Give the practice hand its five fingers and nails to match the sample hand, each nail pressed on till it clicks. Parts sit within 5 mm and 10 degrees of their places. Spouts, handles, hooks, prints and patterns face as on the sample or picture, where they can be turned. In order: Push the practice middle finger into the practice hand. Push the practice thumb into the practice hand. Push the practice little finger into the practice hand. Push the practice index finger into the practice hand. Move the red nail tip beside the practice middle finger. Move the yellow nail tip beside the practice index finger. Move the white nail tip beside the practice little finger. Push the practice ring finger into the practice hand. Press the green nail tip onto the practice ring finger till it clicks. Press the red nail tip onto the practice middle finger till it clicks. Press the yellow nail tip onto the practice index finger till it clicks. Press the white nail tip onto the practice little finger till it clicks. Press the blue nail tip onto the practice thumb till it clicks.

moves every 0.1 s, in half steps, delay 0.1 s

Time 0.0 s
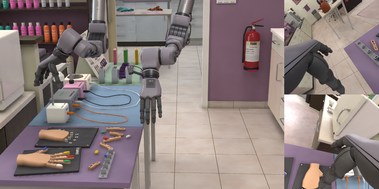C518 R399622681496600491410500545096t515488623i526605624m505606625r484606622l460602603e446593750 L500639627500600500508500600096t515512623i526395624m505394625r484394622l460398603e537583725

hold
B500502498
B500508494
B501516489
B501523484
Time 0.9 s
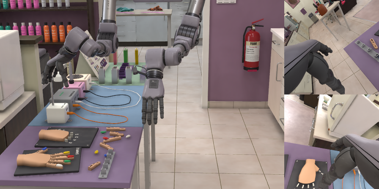C518 R409622688495600491415500553096t515488623i526605624m505606625r484606622l460602603e462593753 L504639625500600500518500598096t515512623i526395624m505394625r484394622l460398603e551583719

B503555461
B504560457
B505564454
B506567451
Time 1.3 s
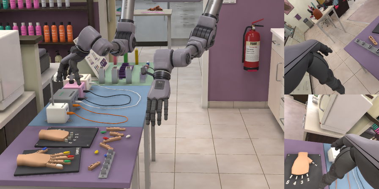C518 R423622697494599492423500563096t515488623i526605624m505606625r484606622l460602603e484593754 L509639622500600500531500595096t515512623i526395624m505394625r484394622l460398603e568583709

B505569450
B505569450
B506571449
B506569450
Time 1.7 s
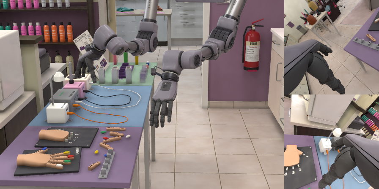C518 R441622704493600493433500575096t515488623i526605624m505606625r484606622l460602603e510593752 L515639617500600500545500589096t515512623i526395624m505394625r484394622l460398603e586583695

B505569450
B505568451
B505564454
B505560457
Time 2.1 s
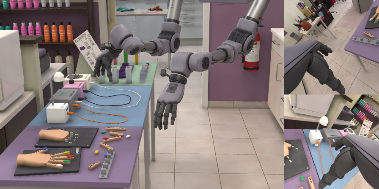C518 R459622709492600494445500584096t515488623i526605624m505606625r484606622l460602603e534593745 L519639612500600500558500582096t515512623i526395624m505394625r484394622l460398603e601583678

B504555460
B503551463
B502545467
B502539472
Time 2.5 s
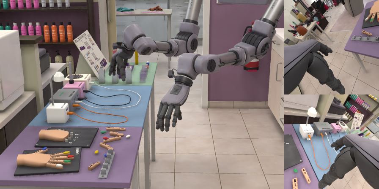C518 R473622711491599495455500589096t515488623i526605624m505606625r484606622l460602603e552593738 L522639607500600500567500575096t515512623i526395624m505394625r484394622l460398603e611583663

B502531478
B501524482
B501516488
B500509493
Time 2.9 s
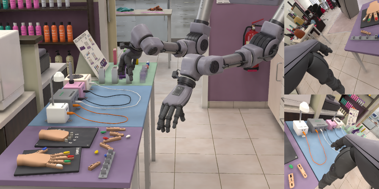C518 R480622711491599496460500592096t515488623i526605624m505606625r484606622l460602603e561593734 L523639605500600500571500571096t515512623i526395624m505394625r484394622l460398603e615583656

hold
hold
hold
hold
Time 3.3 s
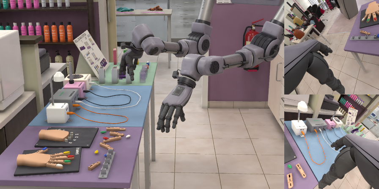C518 R481622711491599496461500592096t515488623i526605624m505606625r484606622l460602603e561593734 L523639605500600500571500570096t515512623i526395624m505394625r484394622l460398603e615583656

hold
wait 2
R498500501499498498500
R488502502497492497500
R477502505496482493500
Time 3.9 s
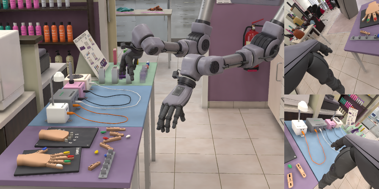C518 R480622711492600495460501591096t515488623i526605624m505606625r484606622l460602603e560593735 L523639605500600500571500570096t515512623i526395624m505394625r484394622l460398603e615583656

R466500507493472490500
R454496508490464488500
R446492509490454488500
R441484506488446489500
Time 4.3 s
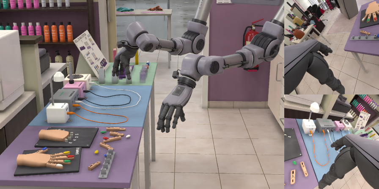C518 R472622713502599489440510579096t515488623i526605624m505606625r484606622l460602603e552591743 L523639605500600500571500570096t515512623i526395624m505394625r484394622l460398603e615583656

R439476507486438490500
R437464505486430494500
R440452504487426498500
R448442502488424502500
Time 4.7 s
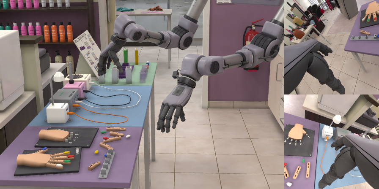C518 R459616714515597484411521540096t515488623i526605624m505606625r484606622l460602603e539586757 L523639605500600500571500570096t515512623i526395624m505394625r484394622l460398603e615583656

R454432500489422506500
R464428499490426509500
R473426496489430512500
R482428497490436514500
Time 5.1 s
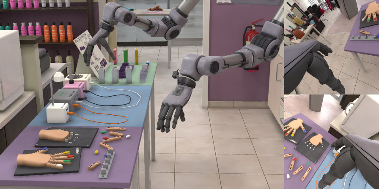C518 R450601714519597487403517483096t515488623i526605624m505606625r484606622l460602603e527575772 L523639605500600500571500570096t515512623i526395624m505394625r484394622l460398603e615583656

R489430497490442516500
R494436495492448515500
R499446496494458513500
R501458496495468510500
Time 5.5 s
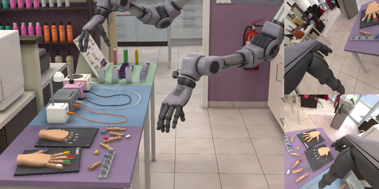C518 R448586713514598488417505444096t515488623i526605624m505606625r484606622l460602603e521564782 L523639605500600500571500570096t515512623i526395624m505394625r484394622l460398603e615583656

R501472497496480508500
R501486497497490503500
R502496499
hold
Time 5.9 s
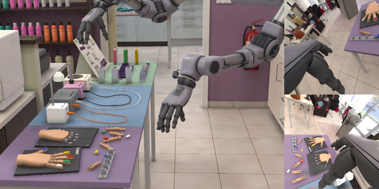C518 R448581712511599488426500433096t515488623i526605624m505606625r484606622l460602603e520561785 L523639605500600500571500570096t515512623i526395624m505394625r484394622l460398603e615583656

hold
hold
L490478495499498503500
L463418482495494510500
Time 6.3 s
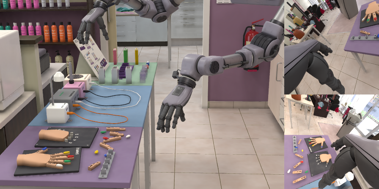C518 R448581712511599487426500433096t515488623i526605624m505606625r484606622l460602603e520561785 L522637605499600500571501571096t515512623i526395624m505394625r484394622l460398603e615583656

L440350469491488518500
L442336468491486518500
L465390482495490512500
L487454494
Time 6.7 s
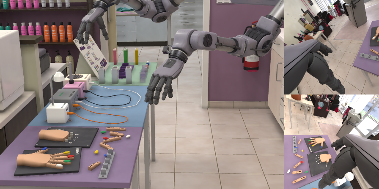C518 R448581712511599487425500433096t515488623i526605624m505606625r484606622l460602603e520561785 L511607599488599494564513576096t515512623i526395624m505394625r484394622l460398603e606576654

hold
hold
L500502500498500501500
L500504500
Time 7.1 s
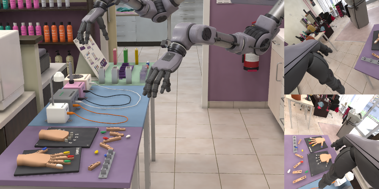C518 R448581712511599487425500433096t515488623i526605624m505606625r484606622l460602603e520561785 L510606599487599493563513576096t515512623i526395624m505394625r484394622l460398603e606576654

R500508500e499510498 L501510502e501510502
R500522500e499522498 L500522500e500522500
R500534500e500534500 L500534500e500534500
R500542500e500540500 L500542500e500540500
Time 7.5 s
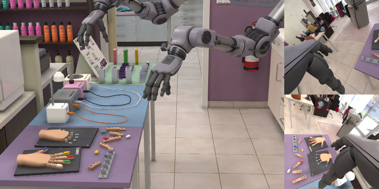C518 R448586712511599487425500433096t515488623i526605624m505606625r484606622l460602603e520565785 L510611599487599493563514576096t515512623i526395624m505394625r484394622l460398603e606580655

R500550500e502546499 L500550500e502544499
R500554500e504548499 L502552499e502544499
R500546500e502542499 L500546500e502542499
R500540500e500540500 L500540500e500540500
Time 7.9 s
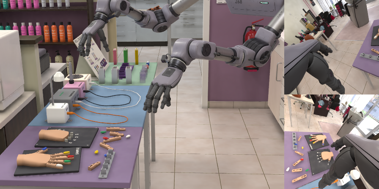C518 R448597712511599487425500433096t515488623i526605624m505606625r484606622l460602603e520575785 L511622599487599493563514576096t515512623i526395624m505394625r484394622l460398603e607590655

R500536500e498538501 L500536500e500540500
R500538500e500540500 L500540500e500540500
R500540500e500540500 L500540500e500540500
R500540500e500540500 L500540500e500540500
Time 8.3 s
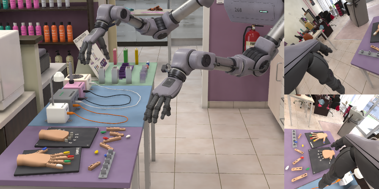C518 R448605712511599487425500433096t515488623i526605624m505606625r484606622l460602603e520584785 L510631599487599493563514576096t515512623i526395624m505394625r484394622l460398603e607599655

R500540500e500542500 L500540500e500540500
R500538500e500540500 L500540500e500540500
R500536500e500538500 L500536500e500538500
R500538500e500538500 L500536500e500538500
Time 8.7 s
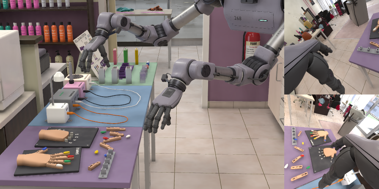C518 R448614712511599487425500433096t515488623i526605624m505606625r484606622l460602603e520593785 L510640599487599493563514576096t515512623i526395624m505394625r484394622l460398603e607608655

R500540500e500540500 L500538500e500538500
R500538500e500540500 L500538500e500540500
R500534500e498538501 L500534500e498540501
R500524500e496532501 L500526500e498536501
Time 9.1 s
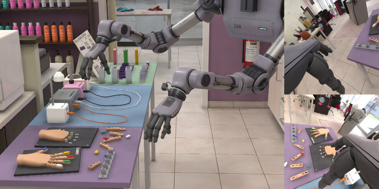C518 R448622712511599487425500433096t515488623i526605624m505606625r484606622l460602603e520602785 L511648599487599493563513576096t515512623i526395624m505394625r484394622l460398603e606616655

R500514500e498520501 L498514501e498522501
hold
L500500500
R500500500
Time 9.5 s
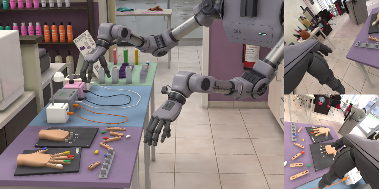C518 R448624712511599487425500433096t515488623i526605624m505606625r484606622l460602603e520604785 L510649599487599493563514576096t515512623i526395624m505394625r484394622l460398603e606619655

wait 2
Rm500499500
Rm500485500r501492501l500499501
Rm500453485r503462496l504480506
Ri500499500m500445465r505438470l511449497
